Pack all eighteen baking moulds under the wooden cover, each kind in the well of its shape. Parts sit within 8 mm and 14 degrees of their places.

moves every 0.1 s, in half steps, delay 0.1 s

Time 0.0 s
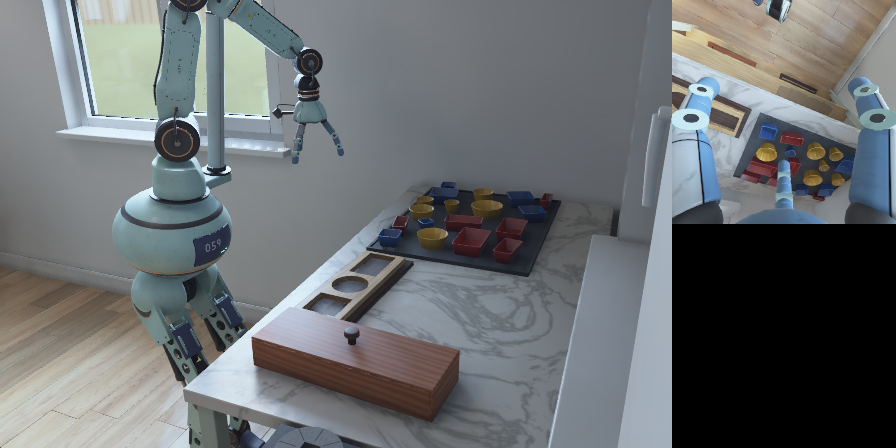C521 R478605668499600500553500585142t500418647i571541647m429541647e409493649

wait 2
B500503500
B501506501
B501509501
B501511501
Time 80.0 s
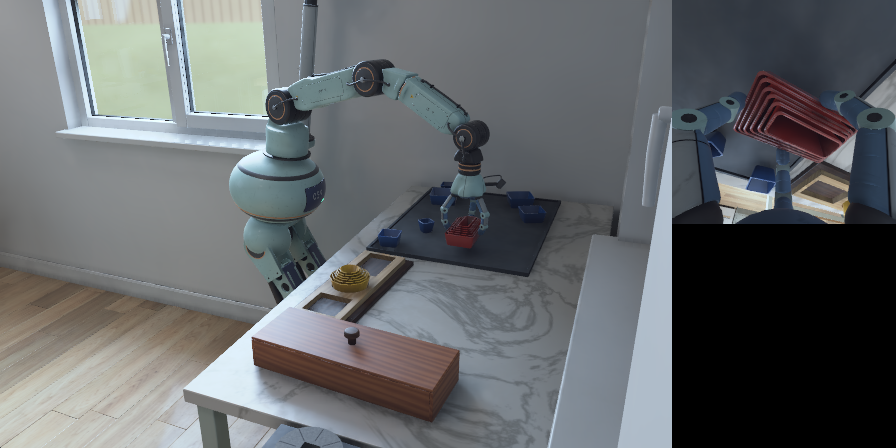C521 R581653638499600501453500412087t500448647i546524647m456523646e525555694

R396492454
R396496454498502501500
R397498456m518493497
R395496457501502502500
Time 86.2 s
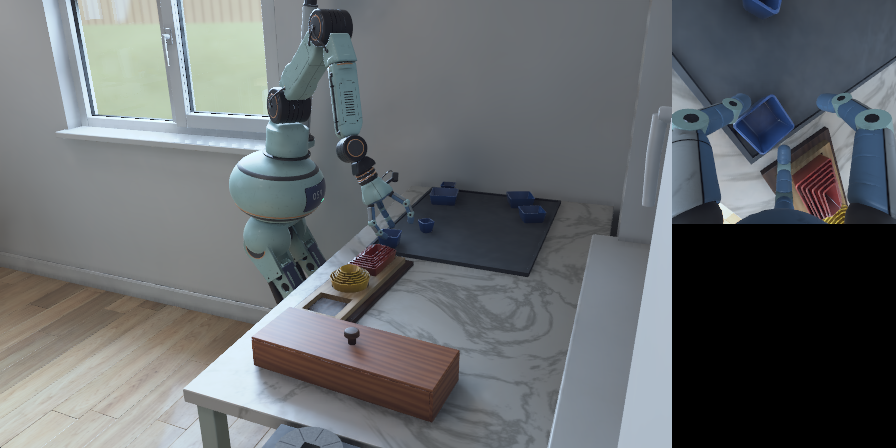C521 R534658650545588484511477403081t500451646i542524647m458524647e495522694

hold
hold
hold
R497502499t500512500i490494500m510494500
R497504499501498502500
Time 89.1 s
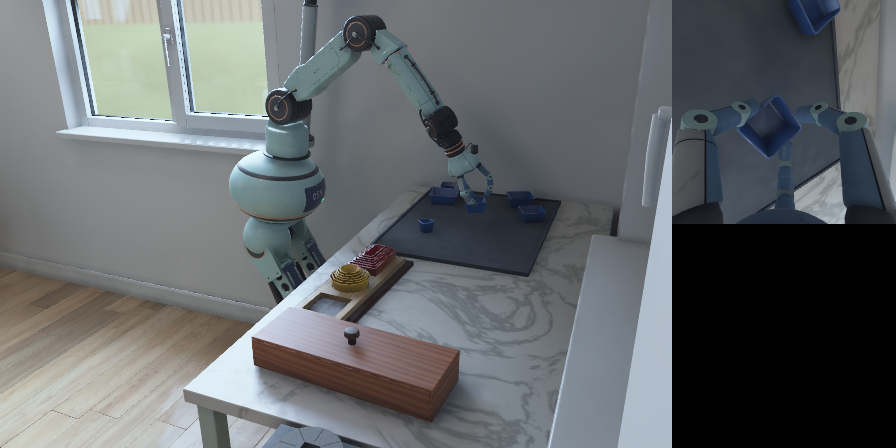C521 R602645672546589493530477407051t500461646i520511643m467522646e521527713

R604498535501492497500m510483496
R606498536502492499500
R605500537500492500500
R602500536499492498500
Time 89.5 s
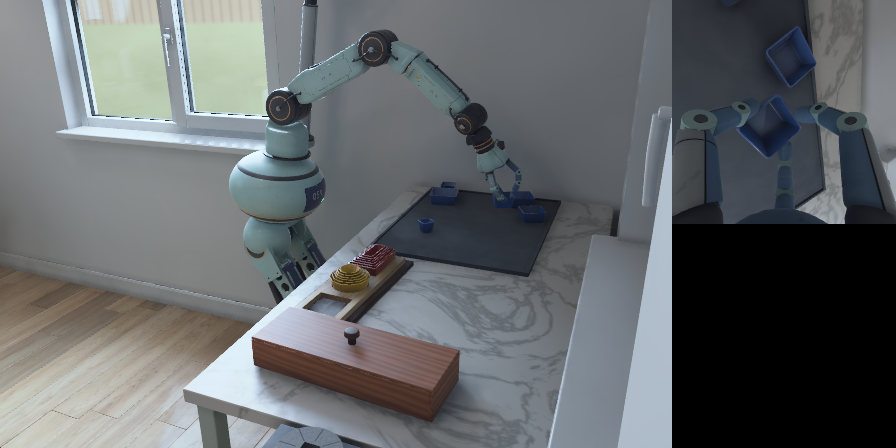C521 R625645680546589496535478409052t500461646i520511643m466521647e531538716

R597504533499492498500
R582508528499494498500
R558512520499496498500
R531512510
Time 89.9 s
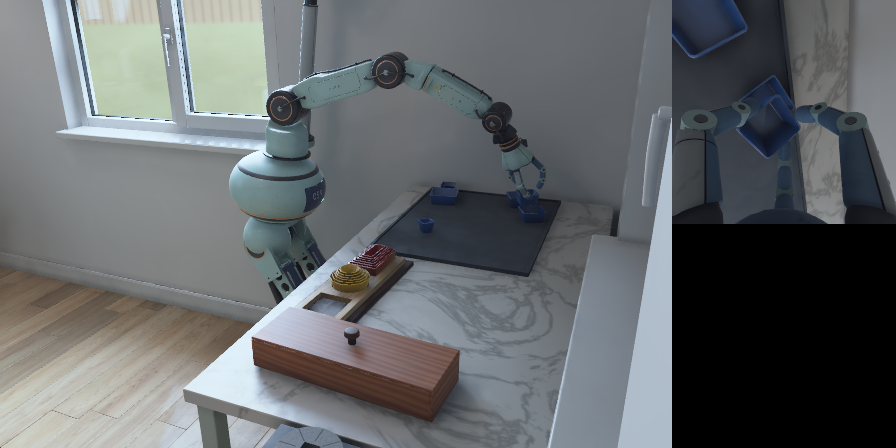C521 R645647686546589498540478411052t500461646i520511643m466521647e541555719

R514508503501498497500
R504502501
hold
hold
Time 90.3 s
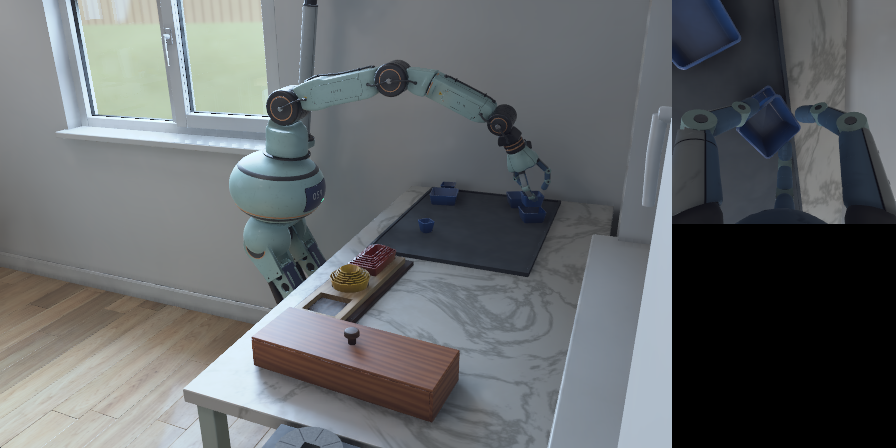C521 R648648687547588499541478412052t500461646i520511643m466521647e543561719

R502516499499500496500
R505534496497502492500
R503542497
R502536499
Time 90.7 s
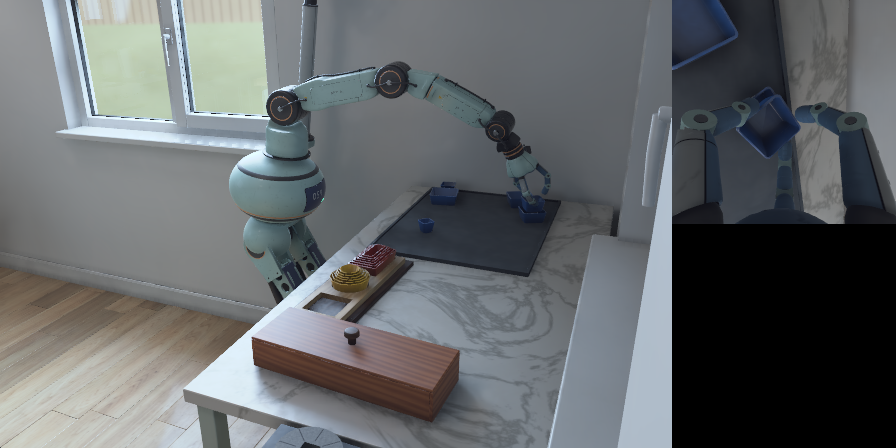C521 R648653687550587498539475411052t500461646i520511643m466521647e543563719

R500524500
hold
hold
hold
R500494500t500506499m506493499
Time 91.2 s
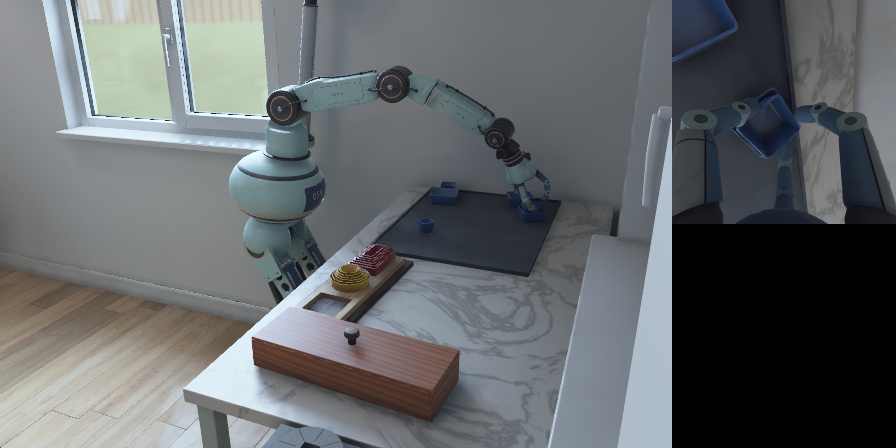C521 R648657686550587498539475411052t500461646i520511643m466521647e544566719

R500488500t500499500m501500500
Rt500498500i502501500m498501500
Rt500496500i504502501m496501500
R504502501501498504500t500491500i516509502m491504500
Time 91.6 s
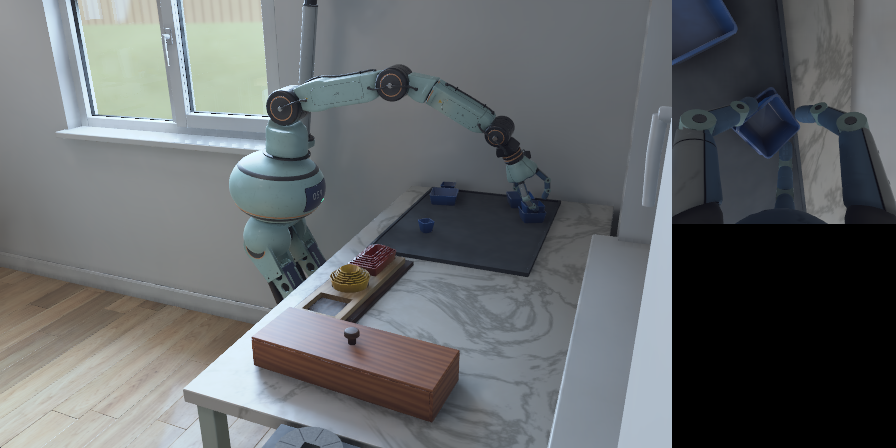C521 R648655686550587498539475411055t500459647i520511643m465523647e543565719

R508504499502498506500t500482500i523514503m484507499
R506510500t500490500i521512502m491504499
R502516499501500502500i513508501
R498516501
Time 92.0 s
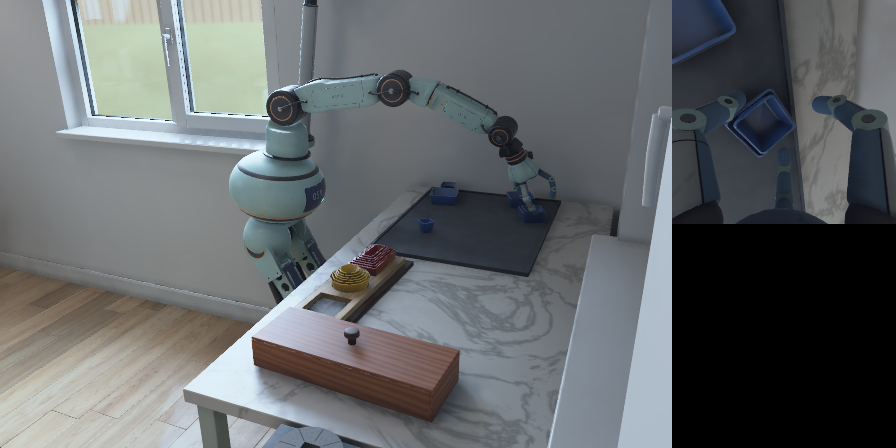C521 R649657686548588499541477412089t500444647i541523646m452528647e544569718

R500514500t500501500i503502500
R502508499
R500504500
hold
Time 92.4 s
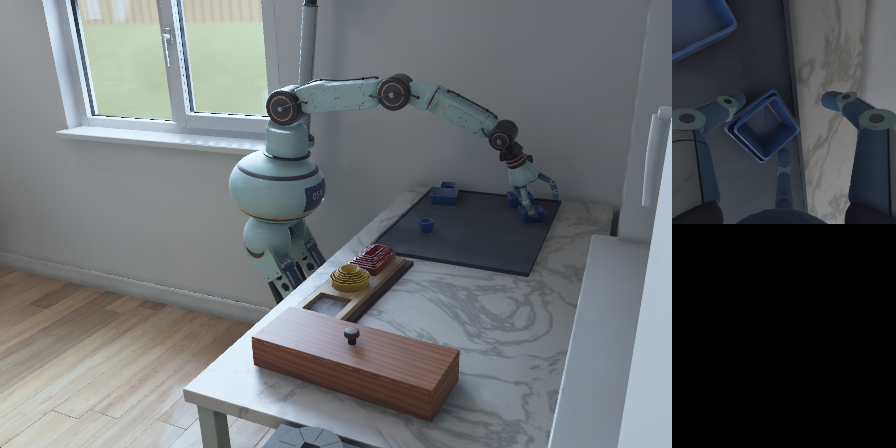C521 R649659686547588499541477412093t500445647i546527646m452528646e545572718

hold
R500502500498500501500t500506500i495497500m506496500
R500504500497502499500t500512500i489494500m511493500
Rt500512500i489494500m511494500
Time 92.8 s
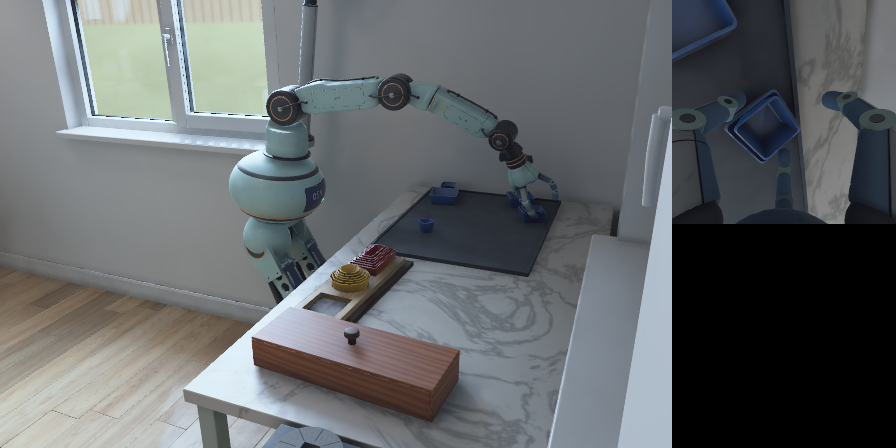C521 R649660686547588499541477412091t500447647i546527646m454527646e545572718

R500500500t500501500i498499500m502499500
Rt500503499i496498499m506495499
Rt500508498i492495498m511491498
Rt500511498i489493498m514490498
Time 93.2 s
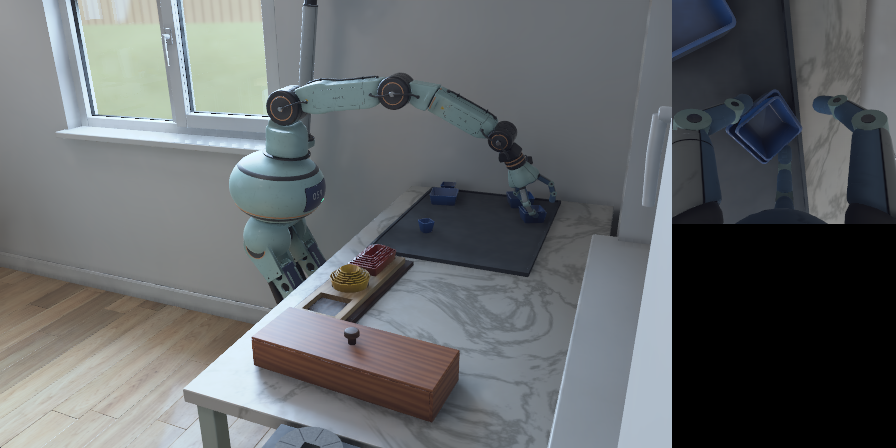C521 R649660686548588498540476411076t500453647i538522646m460525646e545571719

Rm512490498
Rt500515498i492495499m514487497
R500498500m512486497
R500486500t500514498m512485497
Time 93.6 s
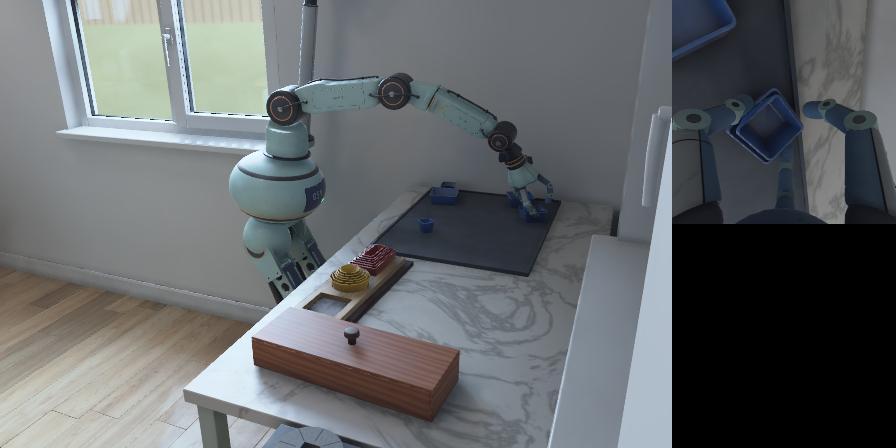C521 R649660686548588498540476411064t500455646i527515644m463525646e545571719

R500472500
R499452504
R499440515m512483497
R500442542500502500500
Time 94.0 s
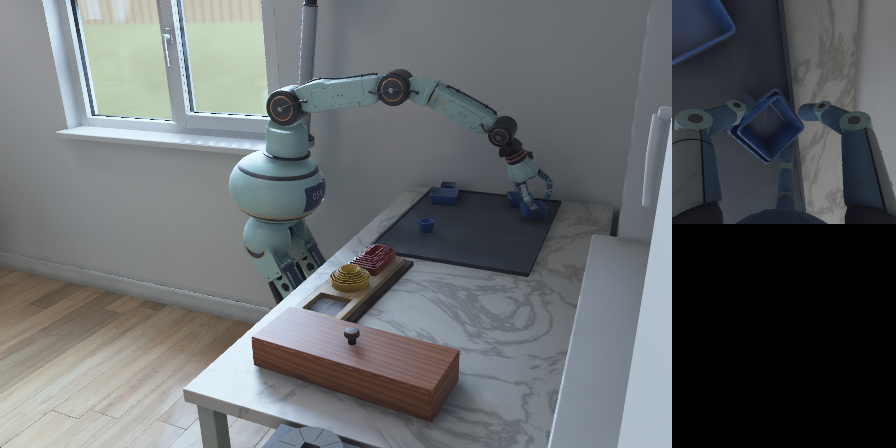C521 R649655687548588498540476411061t500456646i523513644m463526646e544567719

R501460574501504502500
R504478599499504503500m512482496
R503490609500506500500
R502502601500506500500
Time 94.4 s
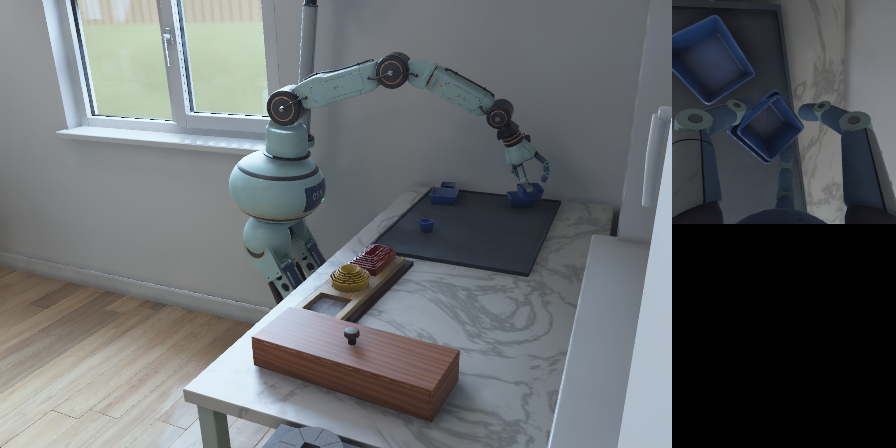C521 R650646701547588496538476411062t500455647i523513644m463525647e544555727

R501506587
R501512561501502502500
R501512533
R501510515
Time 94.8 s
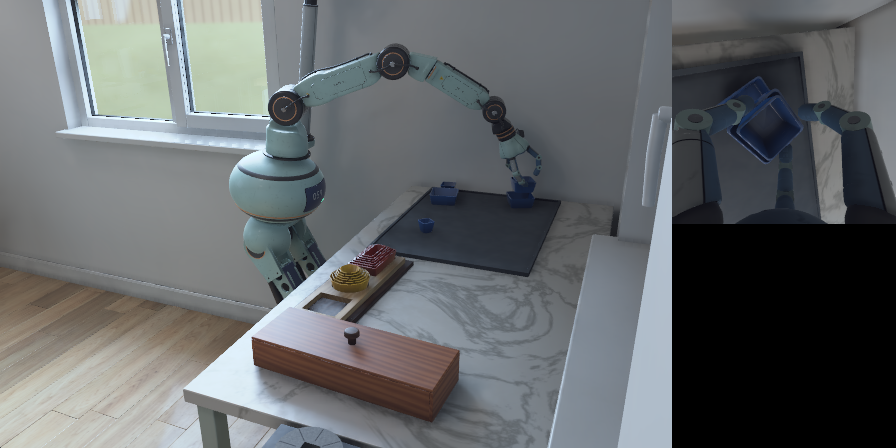C521 R651647720547588495535476410062t500455647i523513644m462525647e545551736

hold
Rm511482496
hold
R499502498500502500500
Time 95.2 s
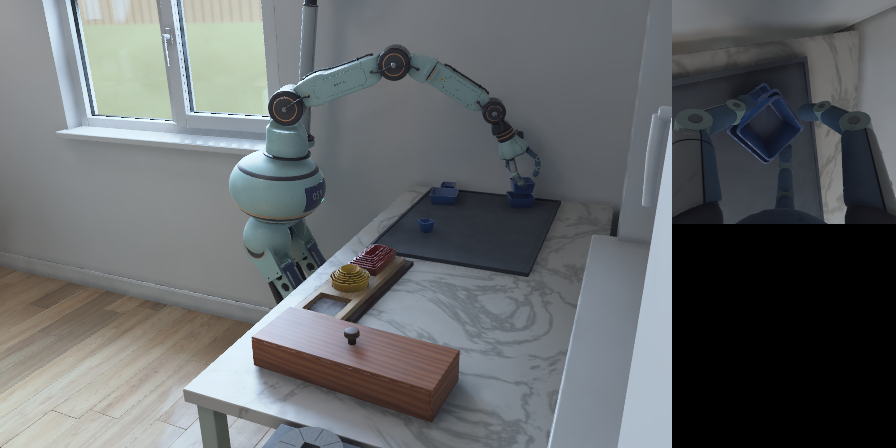C521 R651648722547588495535476409062t500455647i523513644m462525647e545552737

R496516499501504497500
R494530500503506497500
R496538499501506497500
R497534499
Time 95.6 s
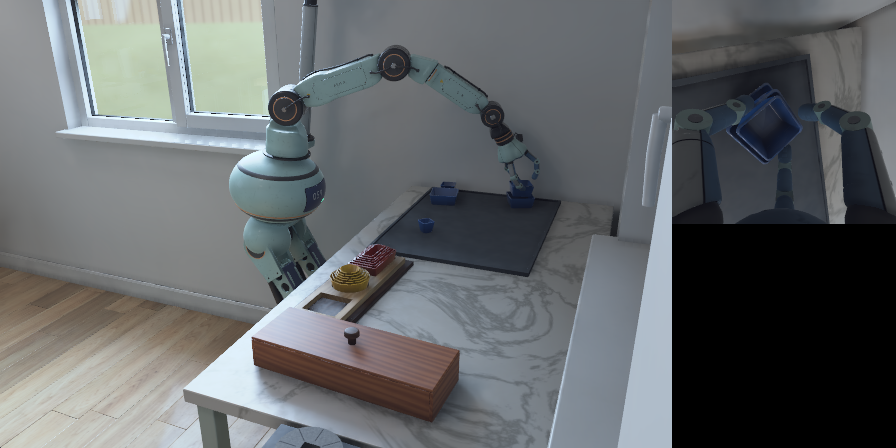C521 R650652722548588495532477408062t500455647i523513644m461524647e545553737

R498520501
hold
R500500500
hold
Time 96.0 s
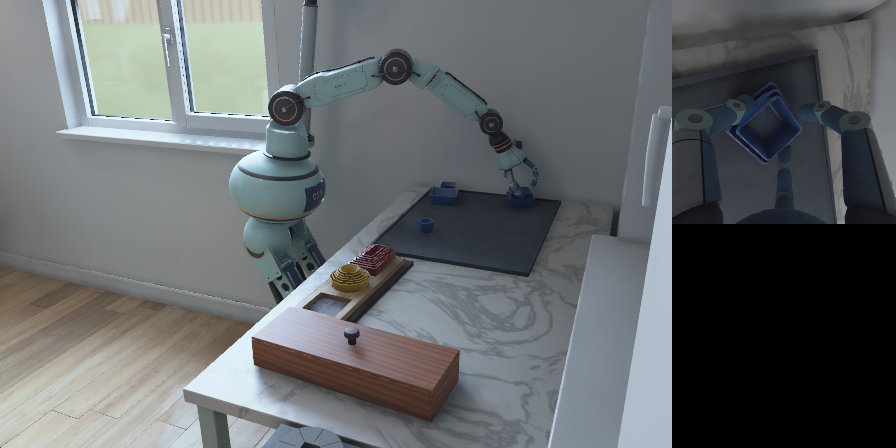C521 R650656721548587494531476408062t500455647i523513644m461524647e546555737

Rt500510499m510487498
R500494500t500503500m503496500
R500488500t500499500i501501500m499501500
Rt500497500i503502500m497501500
Rt500495500i505503501m496502500
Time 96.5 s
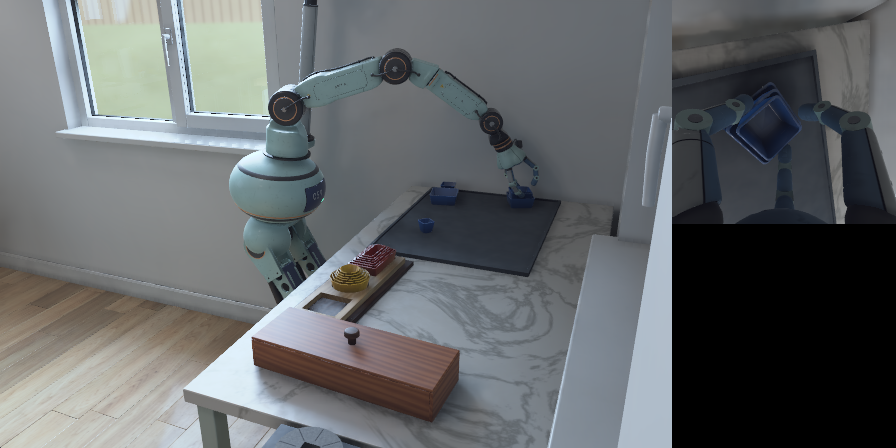C521 R650655721548587494531476408064t500454647i523513644m460525647e546554737

R504502501501496502500t500484499i524514502m486507499
R510504498499492503500t500488499i525514502m488506499
R508512497t500493500i520512501m493503500
R504516499m499500500
